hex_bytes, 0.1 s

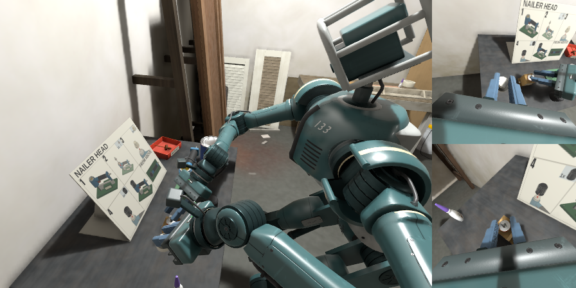R -99 551 499, -58 65 -49, -64 0 77, 26. L -86 432 330, -67 65 36, 47 0 88, 20. Base. Camera 1271, 3 52 85, 100 -5 0

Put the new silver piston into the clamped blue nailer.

8047FD807800800800C37800800800800800800DF8800800800
